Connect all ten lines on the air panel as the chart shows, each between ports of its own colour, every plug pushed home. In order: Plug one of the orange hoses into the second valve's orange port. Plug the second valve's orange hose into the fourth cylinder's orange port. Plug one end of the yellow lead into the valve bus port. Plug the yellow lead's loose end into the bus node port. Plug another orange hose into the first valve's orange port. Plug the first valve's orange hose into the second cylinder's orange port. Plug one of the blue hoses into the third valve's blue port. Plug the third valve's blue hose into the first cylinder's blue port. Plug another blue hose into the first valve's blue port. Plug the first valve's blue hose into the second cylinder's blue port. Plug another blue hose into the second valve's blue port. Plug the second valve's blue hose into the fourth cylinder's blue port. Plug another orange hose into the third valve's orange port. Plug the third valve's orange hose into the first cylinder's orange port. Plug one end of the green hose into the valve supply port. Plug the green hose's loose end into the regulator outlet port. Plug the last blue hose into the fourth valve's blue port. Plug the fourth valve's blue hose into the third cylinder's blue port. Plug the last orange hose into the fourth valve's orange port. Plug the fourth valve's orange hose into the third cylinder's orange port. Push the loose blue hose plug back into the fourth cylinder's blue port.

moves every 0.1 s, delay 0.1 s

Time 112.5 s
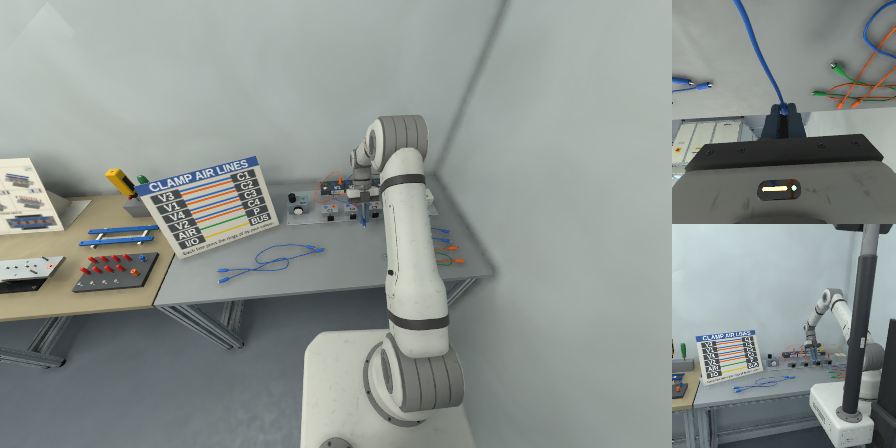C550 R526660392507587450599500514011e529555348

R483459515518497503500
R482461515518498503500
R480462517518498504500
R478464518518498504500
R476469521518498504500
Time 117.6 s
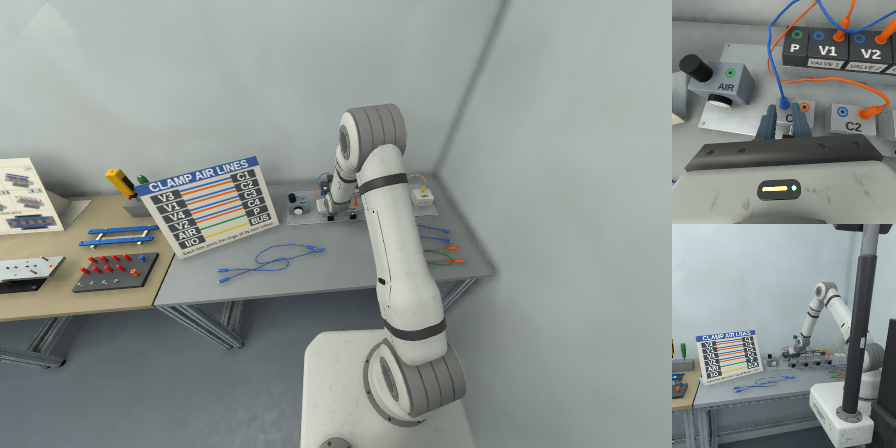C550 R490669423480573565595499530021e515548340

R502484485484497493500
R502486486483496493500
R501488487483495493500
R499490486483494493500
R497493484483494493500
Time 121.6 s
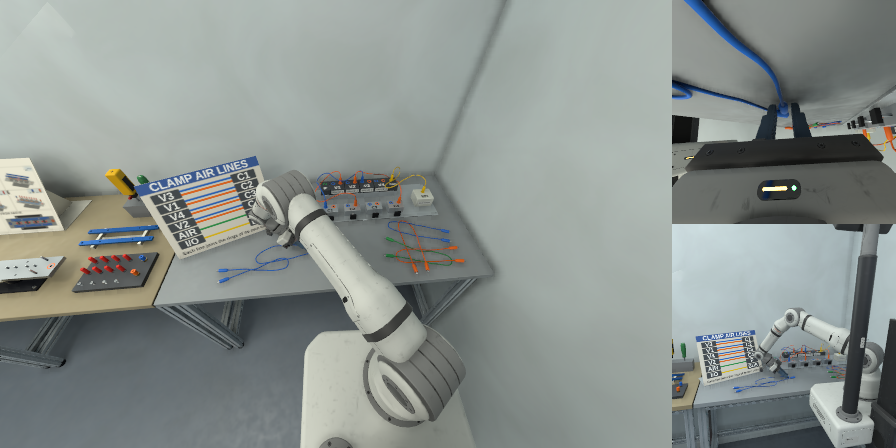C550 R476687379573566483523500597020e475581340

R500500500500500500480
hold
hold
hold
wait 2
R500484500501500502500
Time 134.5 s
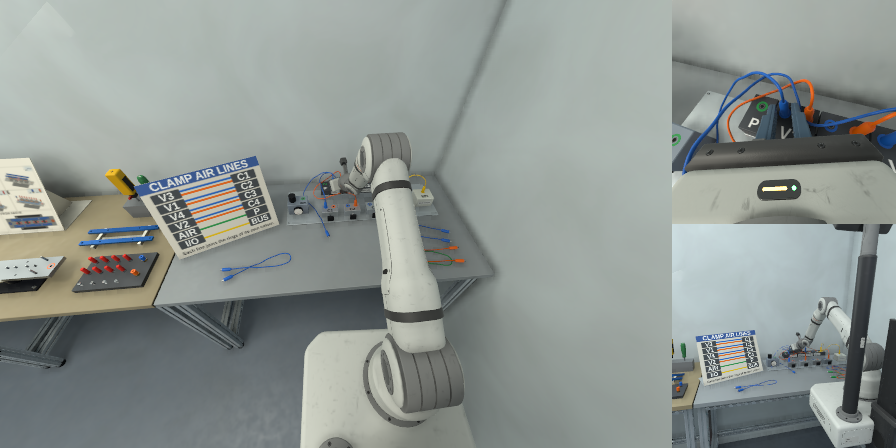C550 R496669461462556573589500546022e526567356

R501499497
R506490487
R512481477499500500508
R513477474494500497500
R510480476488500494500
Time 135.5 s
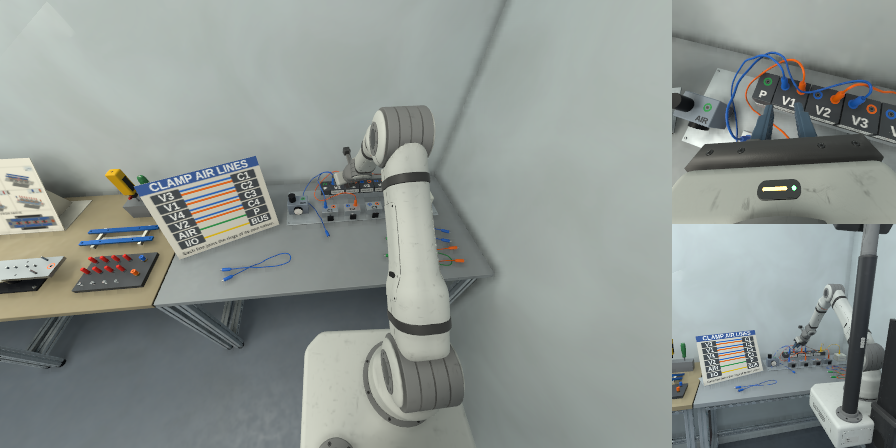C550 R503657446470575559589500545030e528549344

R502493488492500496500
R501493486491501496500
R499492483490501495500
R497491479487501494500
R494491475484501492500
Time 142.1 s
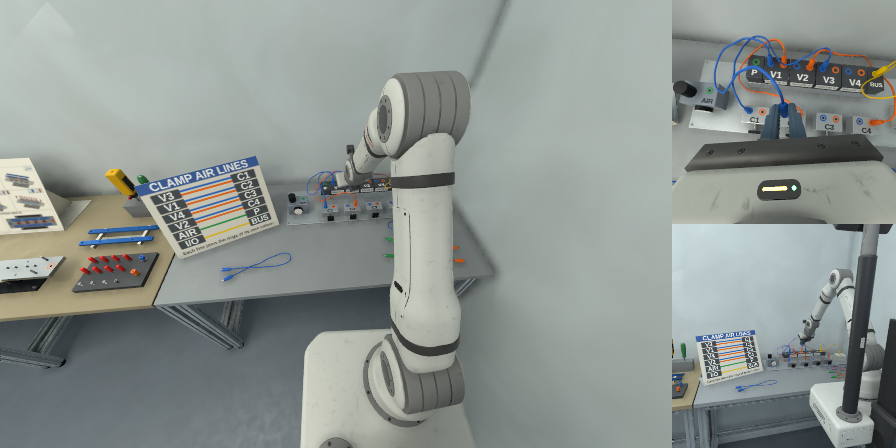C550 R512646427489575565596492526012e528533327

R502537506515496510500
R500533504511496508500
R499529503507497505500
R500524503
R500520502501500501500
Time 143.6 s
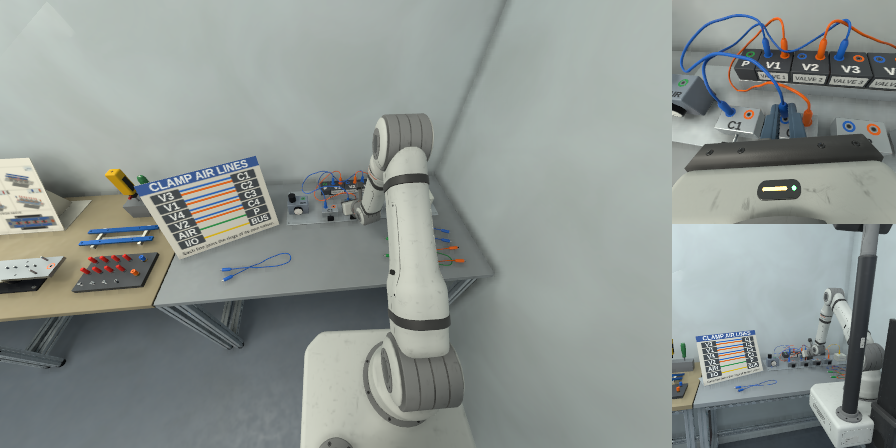C550 R513672431474553581595500530012e531554348

R500506500
R500508500
R500510500
R500513500
R500513501
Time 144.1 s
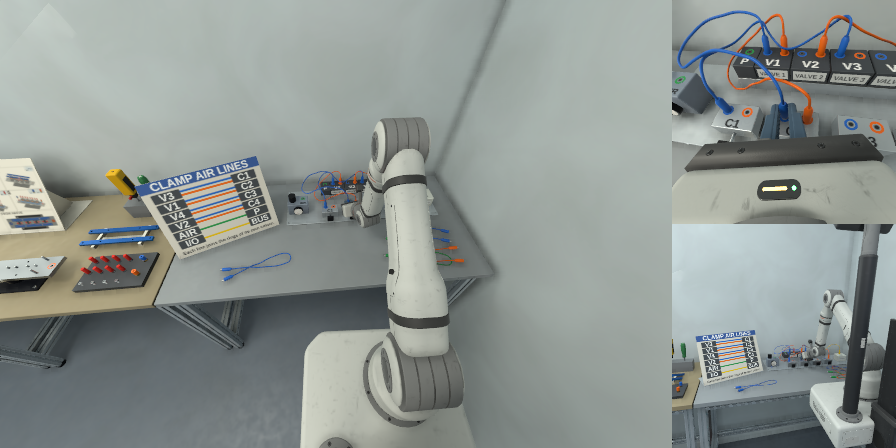C549 R513674432474551582595500530012e531557350

R500513501
hold
R500503500
R500498500
R500497500
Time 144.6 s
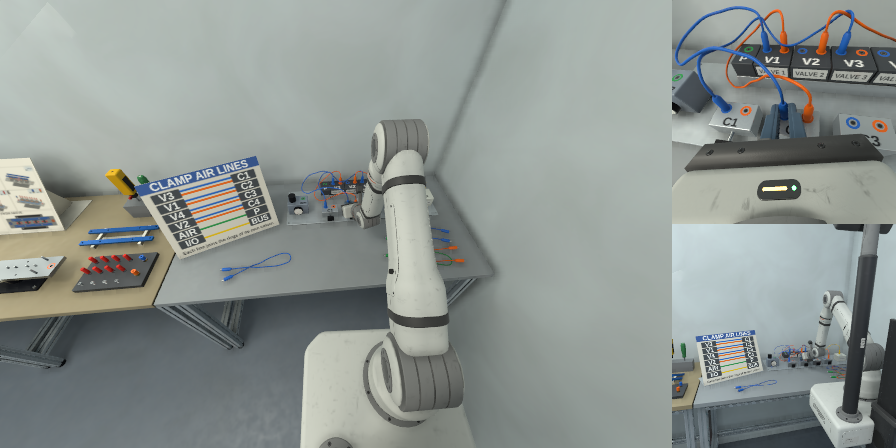C550 R513675431474551582595500530012e531558351

hold
hold
R500498500
R500499500500500500510
hold
hold
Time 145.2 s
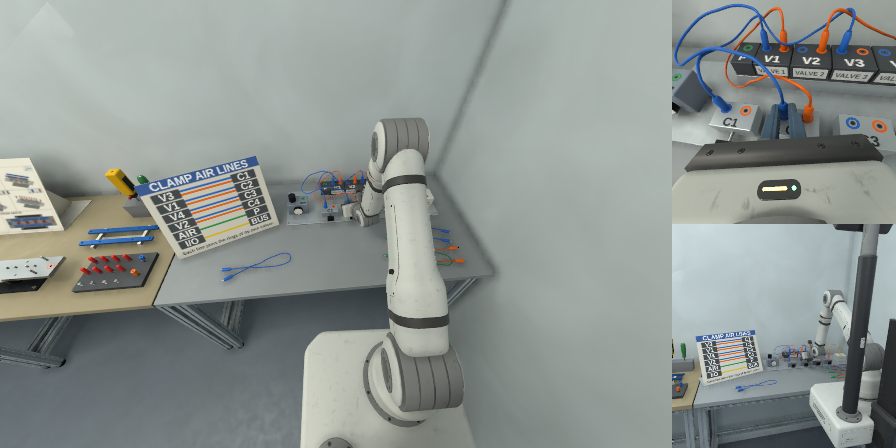C550 R513675431475553581595500530012e531557350

hold
R501500497
R504492486
R507481474499500501507
R509475466493502502500
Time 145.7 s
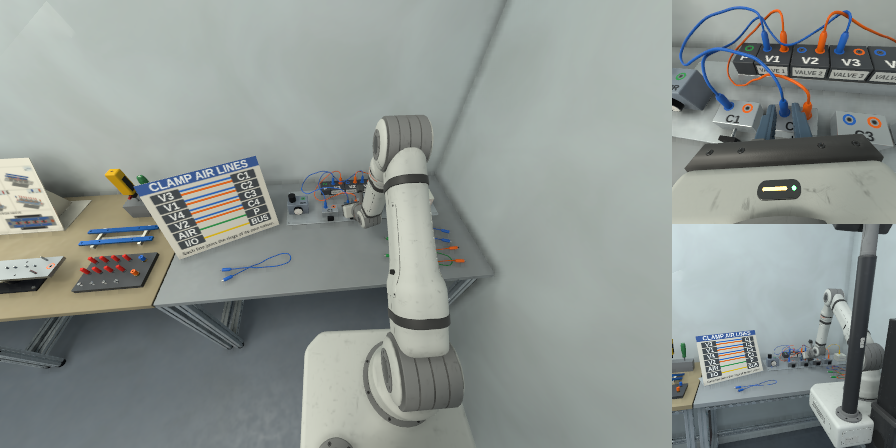C550 R514673427474553581595500530026e531555348

R507475464487505502500
R499476464483506502500
R489477464481506502500
R478479467481506502500
R470482470481507501500
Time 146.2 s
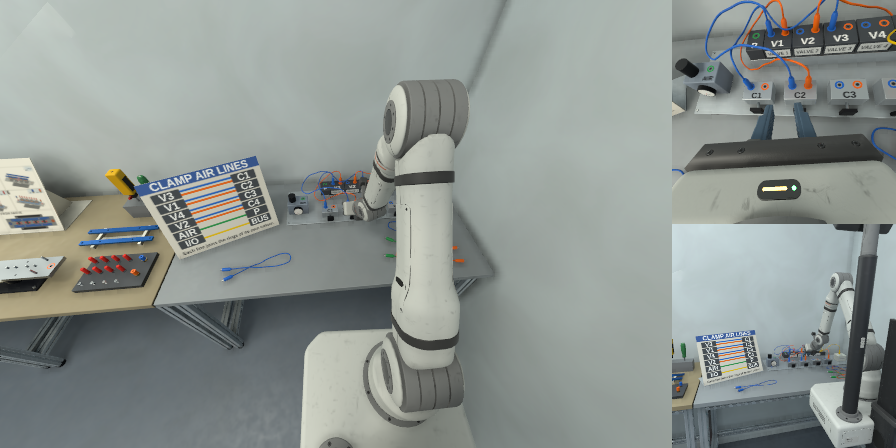C550 R513660409479571567597510520029e531536331

R463484474482508500500
R459485476482509499500
R456488477482509499500
R455490477483510499500
R454492477483511499500
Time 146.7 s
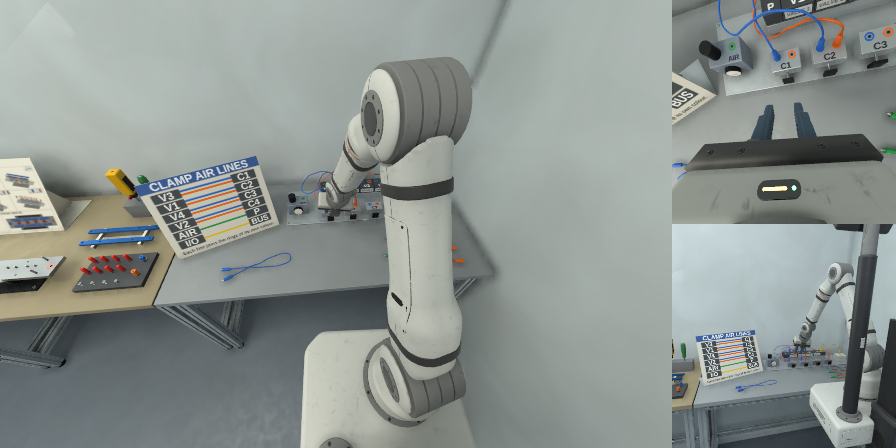C550 R493652396488589544599513501029e521527315

R454493477483511500500
R454495477483510500500
R454497477484510501500
R454499477484511502500
R455500476484512502500
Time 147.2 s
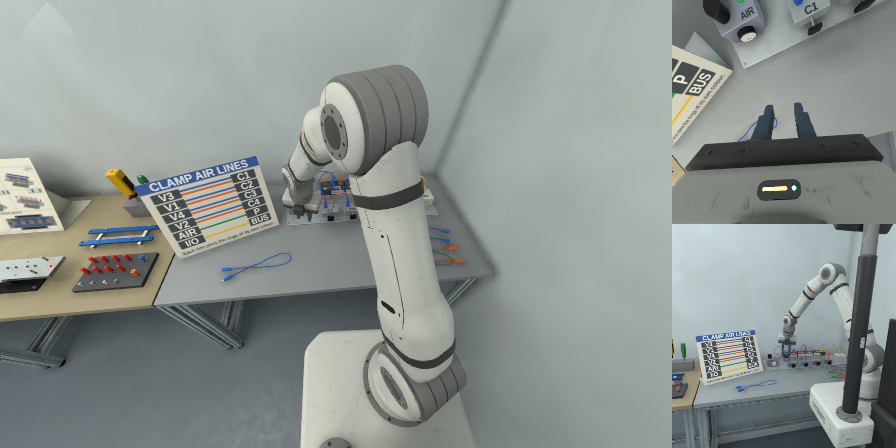C550 R470649384495598518597509478029e510528313

R455502477485512503500
R454503476485512504500
R454505476485512504500
R455506476486513505500
R455509476487513506500
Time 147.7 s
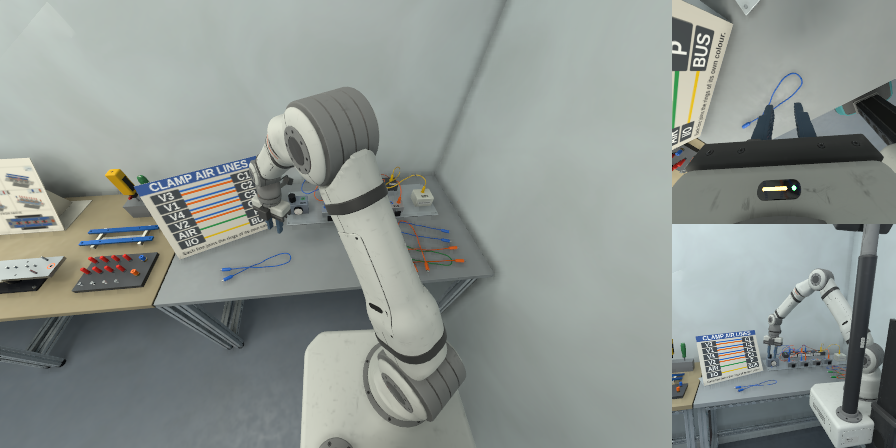C550 R446650371491599493589504454029e499535316

R455511476487513507500
R456515476487514507500
R457519477488514507500
R459523478489514508500
R461528479490515509500
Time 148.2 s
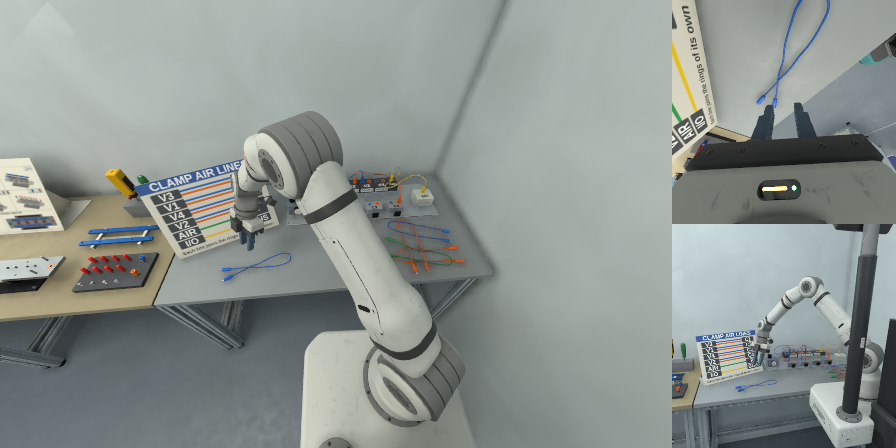C550 R423658358477594475574500433029e488543319

R464533481491515510500
R469535483492514510500
R480535489494512509500
R491531495496510507500
R498520499498506504500
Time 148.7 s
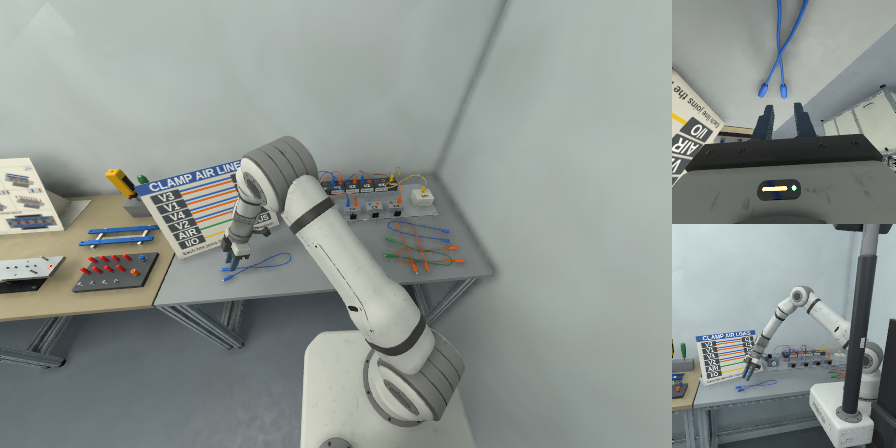C550 R408675349456585469556499417029e479554323

hold
hold
hold
R495504496496499506491
R490507492493499512500
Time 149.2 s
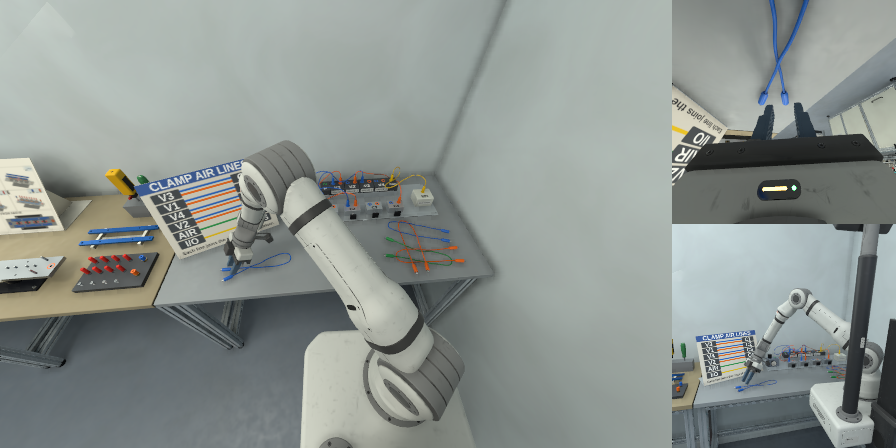C550 R407678349453583470553500415029e477557325

R488511491491499514500
R489511492491499513500
R493512495493499511500
R497511499496500508500
R499510500498500504500
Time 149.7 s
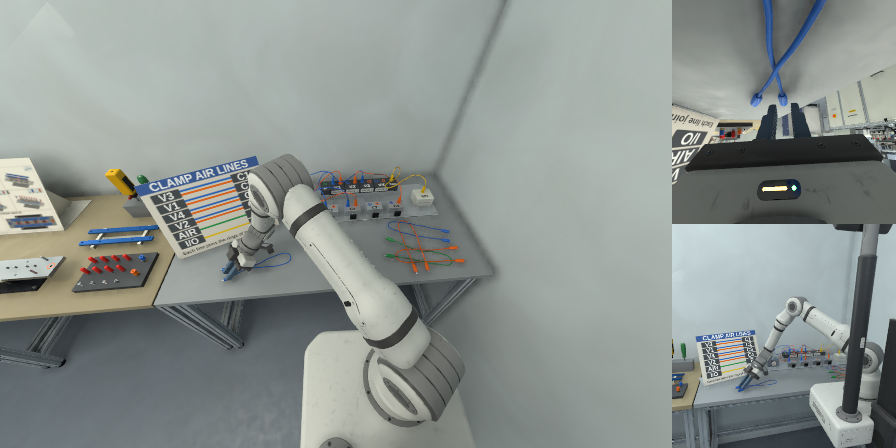C550 R402684345437565458555500417020e475567331

R500509499
R500506499
hold
R500500500
R500500500500500500480
hold
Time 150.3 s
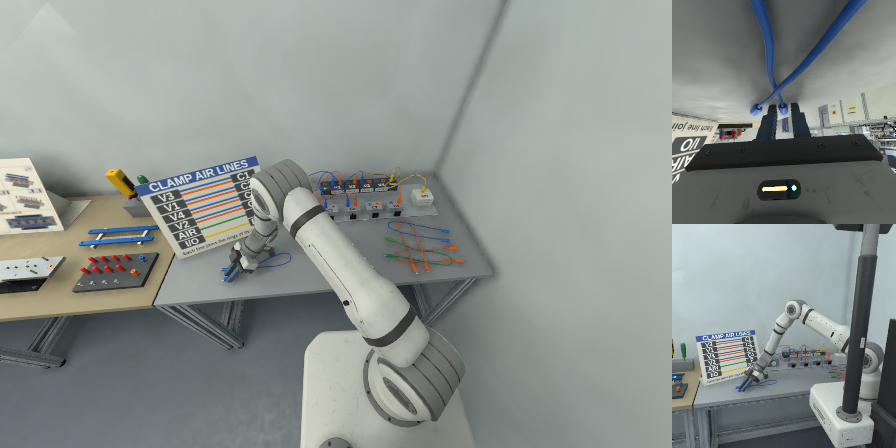C550 R402687345436563457555500417020e474571333

hold
hold
hold
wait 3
R500484500501500499500
R500467500501500498500
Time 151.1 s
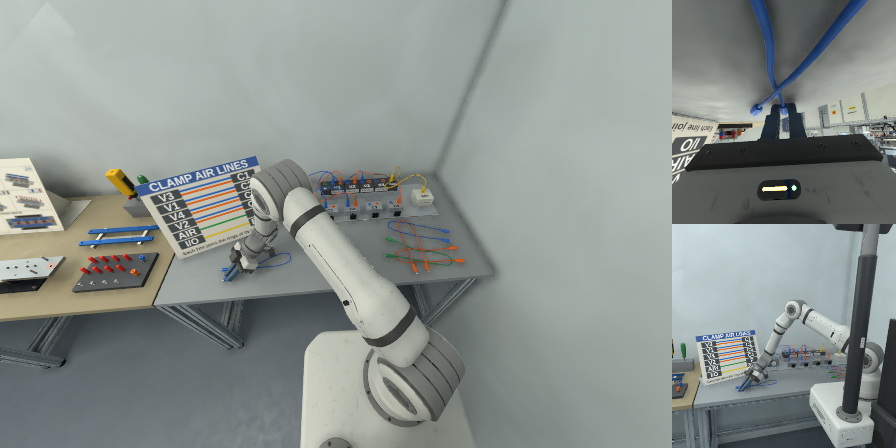C550 R402687345436563457555500417011e474571333

R498454499503500496500
R496450499504500495500
R494446499504500494500
R493446499503500494500
R491446500503500494500
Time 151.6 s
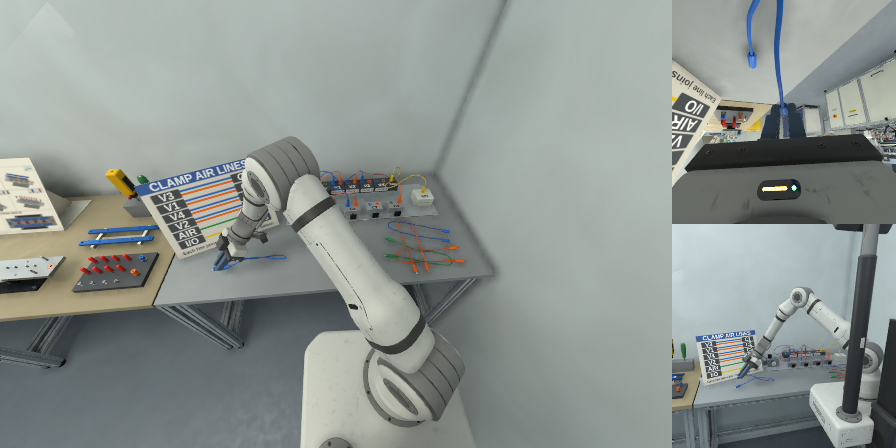C550 R400664345440570461555500416011e480553324

R489447500504500494500
R489446500504500494500
R489446499504500494500
R488447500503500495500
R488447500503500495500
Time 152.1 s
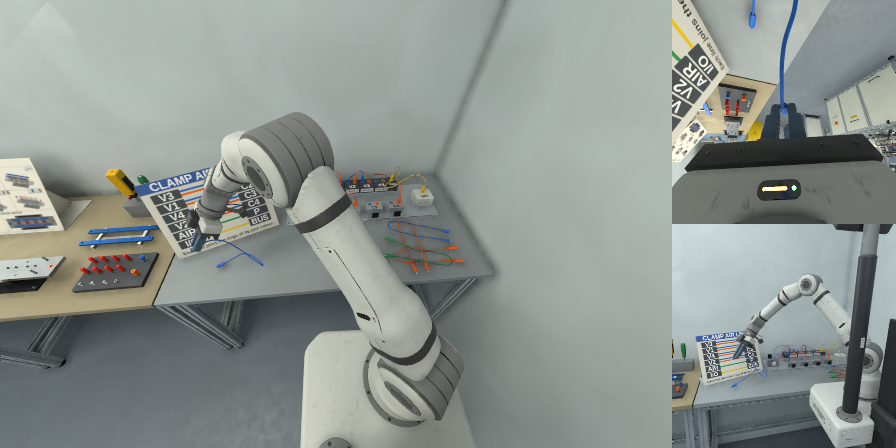C550 R395636345448579466555500416011e485540312

R489447499503501495500
R490446499503501495500
R492445499503500495500
R495445500503500495500
R498446500503500495500
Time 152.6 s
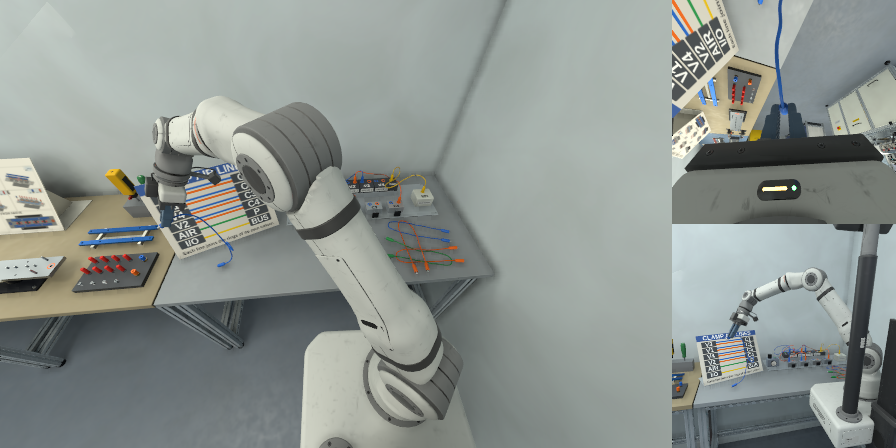C550 R389607345456585472554500416011e487535306

R502446499503500496500
R510447499503500496500
R519449500503500496500
R532457500502500496500
R542467499502500496500
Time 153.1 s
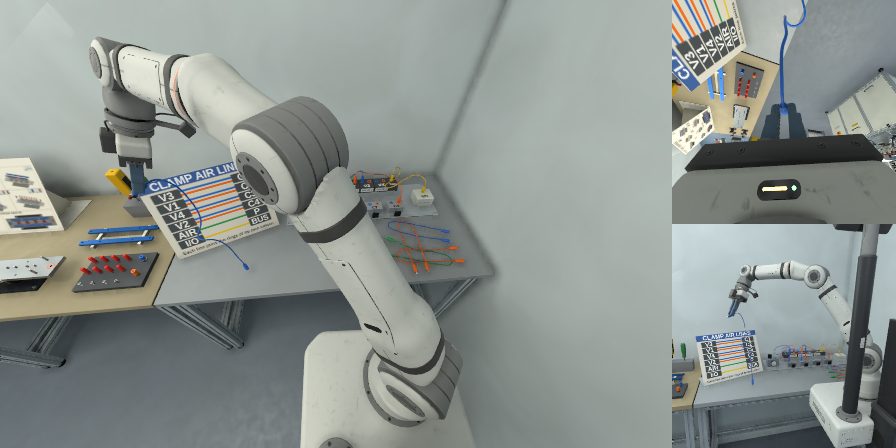C550 R392581345462590476554500416011e490532303

R550476499502500496500
R554481499502500495500
R555487499502500495500
R555491499502500496500
R556494499502500496500
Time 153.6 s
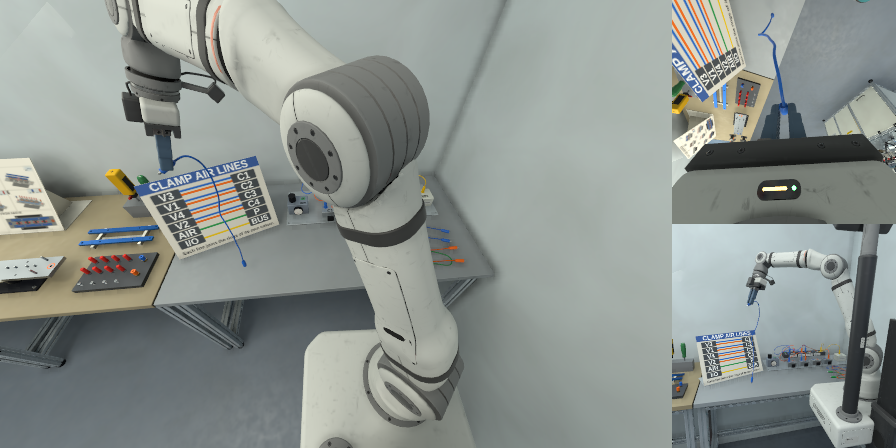C550 R418566344469593480554500416011e506522294

R557497500502500496500
R557499500502500496500
R557501500502500497500
R557502499502500497500
R556505499502500496500
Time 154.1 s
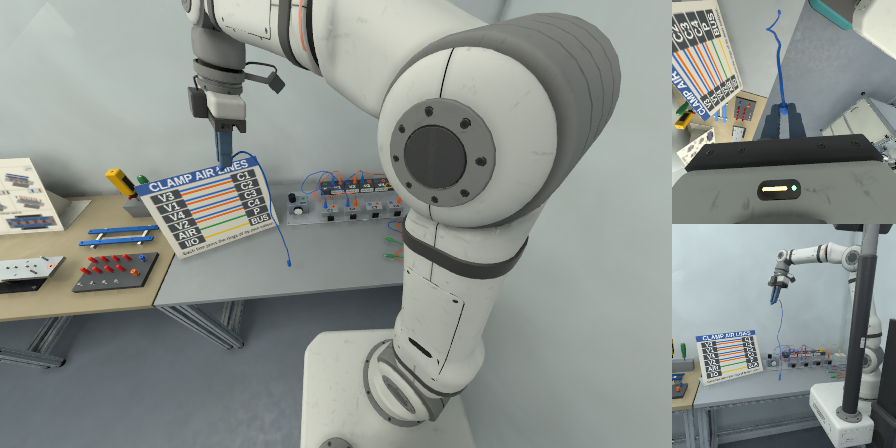C550 R448564344474595484553500415011e524515283

R555509500
R555513500501500497500
R553518500501501497500
R550524500501501497500
R545531506501500497500
